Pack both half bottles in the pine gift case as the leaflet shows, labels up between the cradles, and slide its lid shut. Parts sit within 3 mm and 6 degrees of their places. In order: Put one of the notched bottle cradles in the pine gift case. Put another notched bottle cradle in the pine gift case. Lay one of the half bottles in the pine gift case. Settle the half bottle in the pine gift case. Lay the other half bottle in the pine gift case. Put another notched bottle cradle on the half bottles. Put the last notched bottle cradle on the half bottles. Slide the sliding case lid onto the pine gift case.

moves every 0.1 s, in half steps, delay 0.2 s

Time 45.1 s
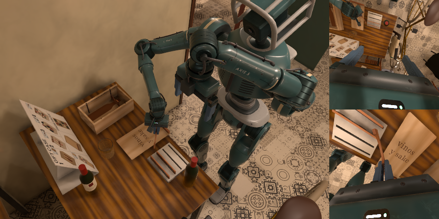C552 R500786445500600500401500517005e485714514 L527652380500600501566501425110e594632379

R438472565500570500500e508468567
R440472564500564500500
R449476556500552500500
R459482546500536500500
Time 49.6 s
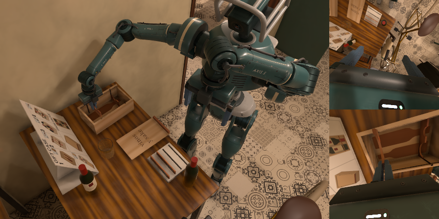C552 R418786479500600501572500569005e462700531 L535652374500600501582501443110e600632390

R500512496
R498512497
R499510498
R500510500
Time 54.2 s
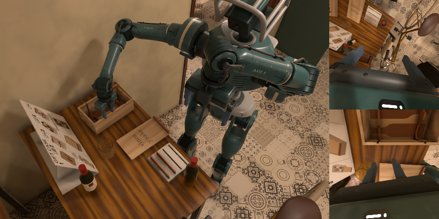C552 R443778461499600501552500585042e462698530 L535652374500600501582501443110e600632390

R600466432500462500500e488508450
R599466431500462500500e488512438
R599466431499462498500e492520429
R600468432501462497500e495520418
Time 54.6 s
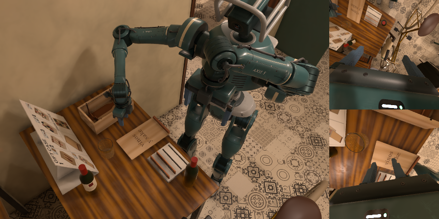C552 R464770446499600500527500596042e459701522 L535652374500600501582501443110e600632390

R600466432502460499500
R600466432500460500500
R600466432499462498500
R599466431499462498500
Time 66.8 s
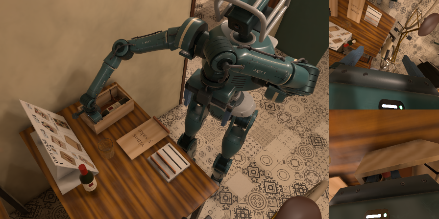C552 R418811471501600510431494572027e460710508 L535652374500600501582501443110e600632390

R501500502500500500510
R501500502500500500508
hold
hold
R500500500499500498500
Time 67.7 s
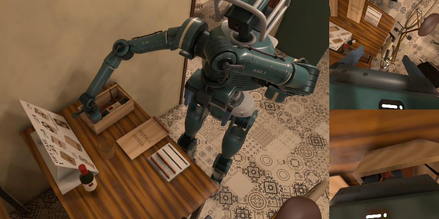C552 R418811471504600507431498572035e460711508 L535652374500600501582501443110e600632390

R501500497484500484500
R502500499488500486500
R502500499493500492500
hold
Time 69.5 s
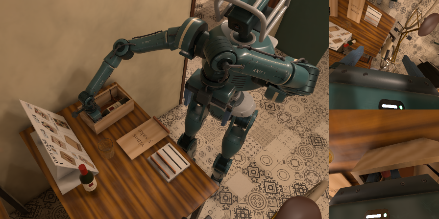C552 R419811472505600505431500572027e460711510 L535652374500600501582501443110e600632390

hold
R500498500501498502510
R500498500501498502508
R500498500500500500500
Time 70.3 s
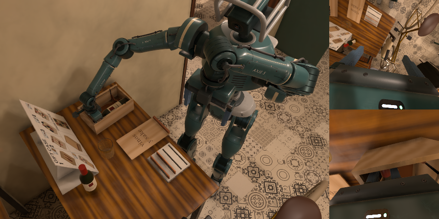C552 R419810472504600506431498572031e460710510 L535652374500600501582501443110e600632390

R500474500
R498446497
R497422495
R500410496498500501500
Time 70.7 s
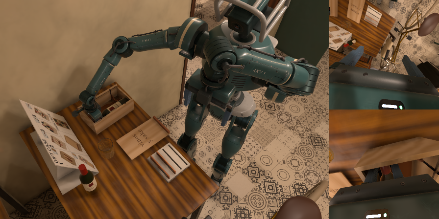C552 R419806472504600507431498572035e460709511 L535652374500600501582501443110e600632390

R507408505495500503500
R519416517493500504500
R527436528493500504500
R532458532494500501500
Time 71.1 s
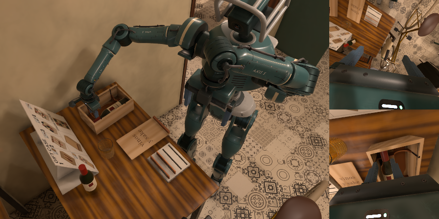C552 R420787472502600504431498572035e459699521 L535652374500600501582501443110e600632390

R522480522496500500500
hold
hold
hold
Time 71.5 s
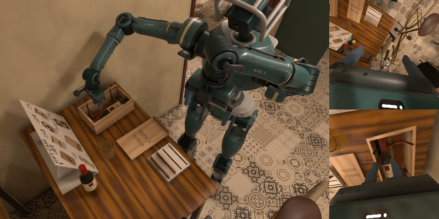C552 R425779477500600500431500572035e462693534 L535652374500600501582501443110e600632390

R492522493
R482544485499500498500
R477560479
R476566477499500498500
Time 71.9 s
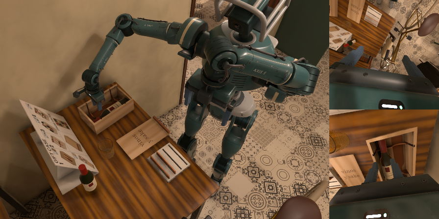C552 R424782476500600500431500572035e462693533 L535652374499600501582501443110e600632390

R483570482497500499500e488530447
R489570488e495530455
R493568492498500501500
R499568498
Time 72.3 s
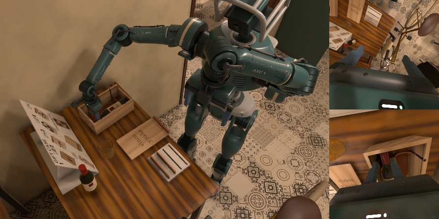C552 R419797472502600499431502572035e459700522 L535652374500600501582501443110e600632390

R499556498
R499538498
R502520499
hold
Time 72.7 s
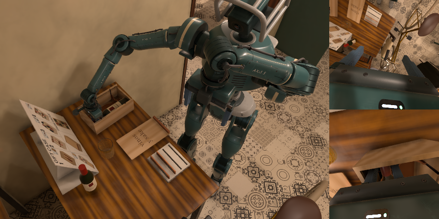C552 R419810471502600498431503572035e460708514 L535652374500600501582501443110e601632390

R500500500
hold
R500498500500500500465
hold
R500500500
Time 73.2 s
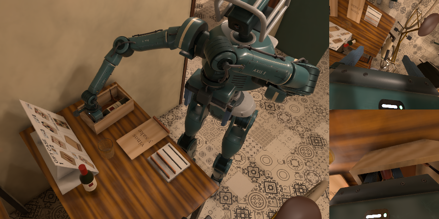C552 R419812471502600498431502572035e460710513 L535652374500600501582501443110e601632390

hold
hold
R499500498495500496500
R501498497490500490500
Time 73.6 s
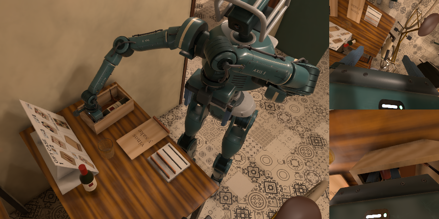C552 R419812471502600498431503572027e460709513 L535652374500600501582501443110e601632390

R500498496489500488500
R498498497491500492500
hold
R499498498497500499500
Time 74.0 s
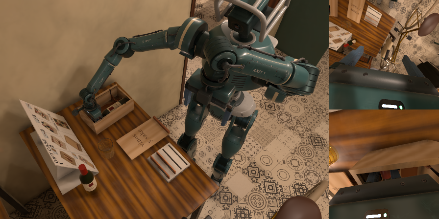C552 R419812471508599491431512572027e461711513 L535652374500600501582501443110e601632390

hold
hold
R500498500500500500510
R500498500500500500508
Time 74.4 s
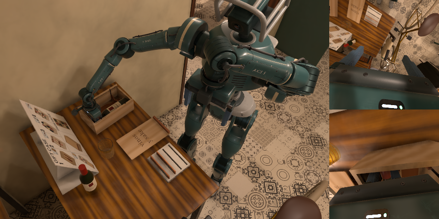C552 R419812470509599490431514572027e461711513 L535652374500600501582501443110e601632390

hold
hold
hold
R497484504
R496456505
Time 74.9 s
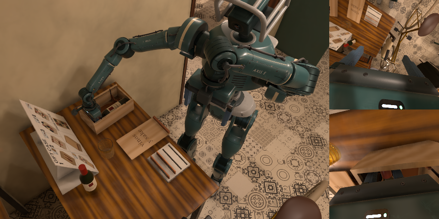C552 R419811470509599490431514572035e461711513 L535652374500600501582501443110e601632390

R493428508
R492412511503500501500
R499408514507500505500
R514410517510500510500
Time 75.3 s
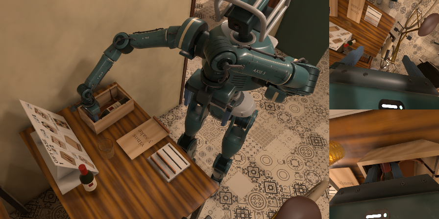C552 R418803471509599490431513571035e460706518 L535652374500600501582501443110e601632390

R528424521511500512500
R540444521510500510500
R534468515507500505500
hold
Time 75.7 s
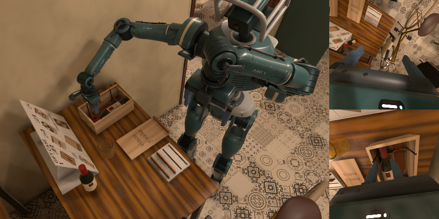C552 R420784475502600497431504572035e461695530 L535652374500600501582501443110e601632390

R503500501
hold
hold
B498500505
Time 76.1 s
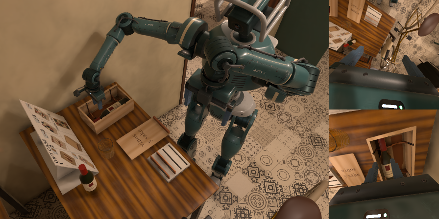C552 R425779477500600500431500572035e462693534 L535652374500600501582501443110e601632390

B492497517
B484494533
B476491548
B471489560
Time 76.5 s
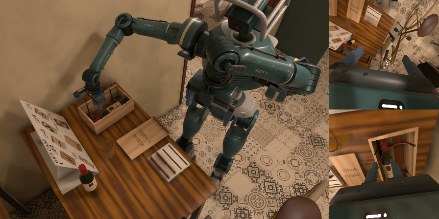C552 R425780475500600500429500571035e462693533 L538653374500600501583501445110e603632391

B468487567
B467486568
B469487565
B473489557
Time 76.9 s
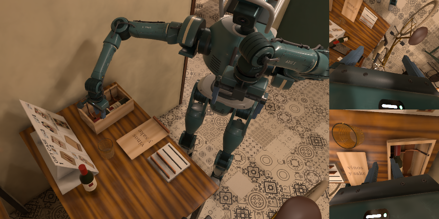C552 R431779460500600500418500558035e457693523 L560652379499600501591501459110e621632407

B478491546
B485494531
B493497515
B499497510
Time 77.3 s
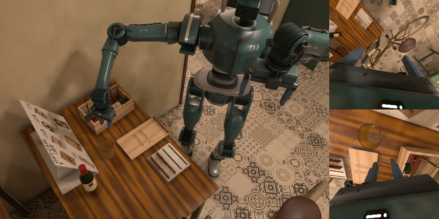C552 R440779446500600500409500543035e454693512 L580652389499600501597501476110e635632427

B499492519
B497484536
B496478551
B495473562
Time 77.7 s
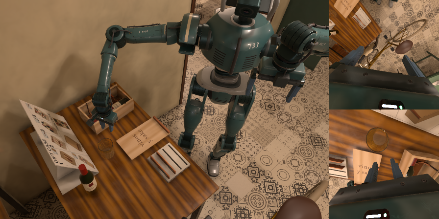C552 R442779440500600500407500538035e453693508 L585652391499600501598501481110e638632432

B495470567
B495470568
B495472565
B496476557
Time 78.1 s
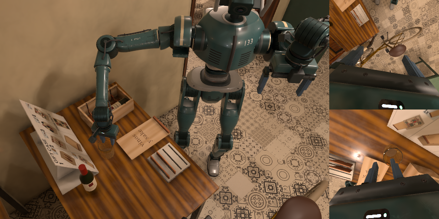C552 R446779420500600500402500521035e445693488 L595652396499600501600501498110e640632445

B497481544
B498487529
B499494513
hold
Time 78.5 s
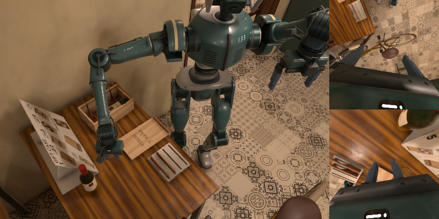C552 R453780400500600500400500504035e441693467 L604652402499600500599501516110e640632459

hold
hold
R500500500
hold
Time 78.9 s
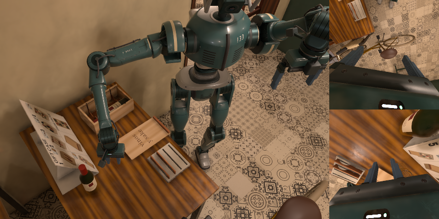C552 R454779397500600500400500502035e440693464 L605652403499600500598501518110e640632460

hold
hold
R482484501500492500507
R461466504500482500500
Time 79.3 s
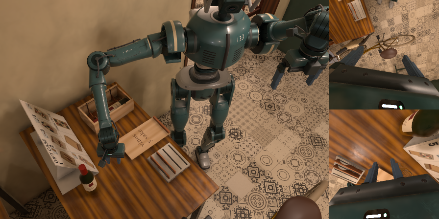C552 R454779397500600500400500502035e440693464 L605652403499600500598501518110e640632460

R442446503500470500500
R430434498500460500500
R425424489500450500500
R425422478501444502500
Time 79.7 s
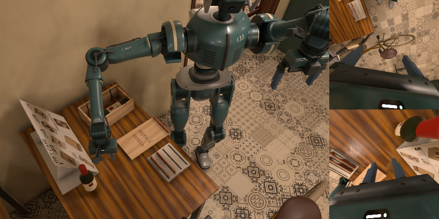C552 R445771398500600500401500485042e439691467 L605652403499600500598501518110e640632460

R436422460501444502500
R450426443500448500500
R462444437500456500500
R470468439499466503500
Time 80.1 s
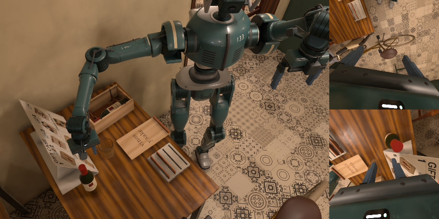C552 R430754391500600500415500448042e439689466 L605652403499600500598501518110e640632460

R485504460499480503500
R494530485
R498528497501498502500
hold
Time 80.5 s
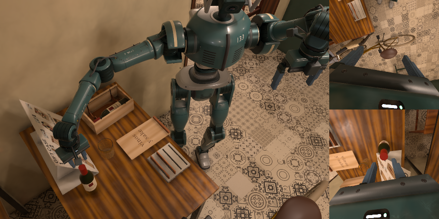C552 R425750381501600500428500431042e446690453 L605652403499600500598501518110e640632460

hold
hold
R501522502500502500500
R503546501500504500500
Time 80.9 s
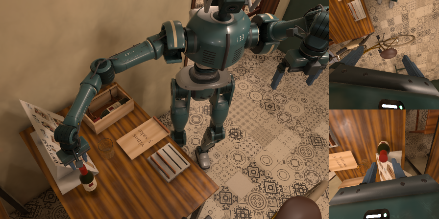C552 R425752380500600500428500431042e446691452 L605652403499600500598501518110e640632460

R504558500
R503556498
R502544499498502501500
R502532499
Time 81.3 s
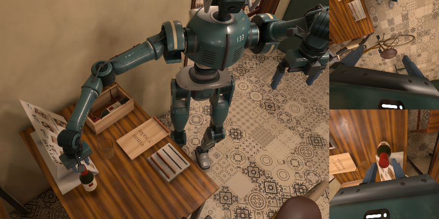C552 R425762381500600501427500432042e447694451 L605652403499600500598501518110e640632460

R500516500
R500506500
hold
hold
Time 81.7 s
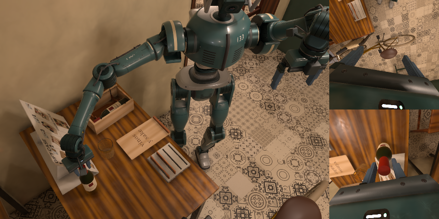C552 R425767381500600500426500433042e448696450 L605652403499600500598501518110e640632460

R500498500500500500460
R500498500500500500460
R500500500500500500460
hold
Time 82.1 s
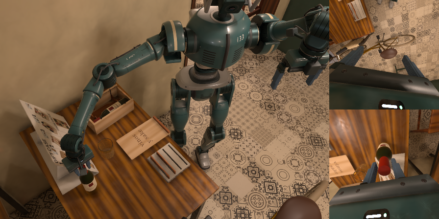C552 R425767381500600500426500432035e448696451 L605652403499600500598501518110e640632460

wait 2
R500496500
R500472500
R504442500500502500500
R533418486499510498500
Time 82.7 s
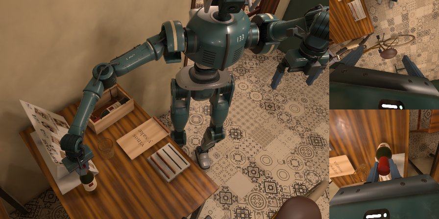C552 R426767381500600500426500432027e448696451 L605652403499600500598501518110e640632460

R568410473499518498500
R592418464499526498500e508472489
R602428461497532499500
R605436459499536498500
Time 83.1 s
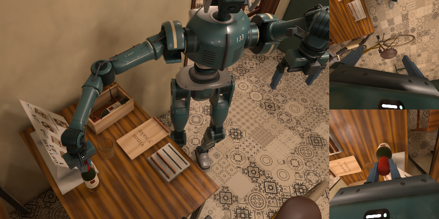C552 R432753378500600501422500438027e447692451 L605652403499600500598501518110e640632460

R605438459499536498500
R602442461499532498500
R593446466497526499500
R578454472498520501500
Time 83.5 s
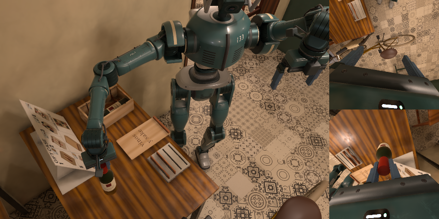C552 R454740369500600501408500460027e452688444 L605652403499600500598501518110e640632460

R559464478500514500500
R533478489
hold
hold
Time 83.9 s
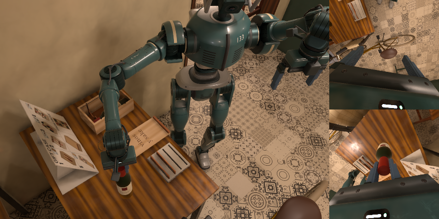C552 R471731363500600501403500475027e459685436 L605652403499600500598501518110e640632460

hold
hold
R503494501 B501501495
B502503487
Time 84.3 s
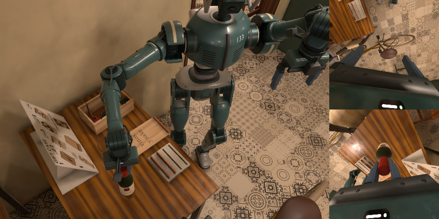C552 R473730362500600500403500475027e460685436 L605652403499600500598501518110e640632460

R500494500500502500500 B504505477
B506507468
B507509460
B508511452
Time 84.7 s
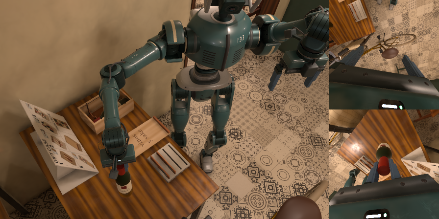C552 R469730365500600500402500479027e459685439 L602652401499600500599501514110e639632457

B510512444
B511514437
B512515432
B513515428
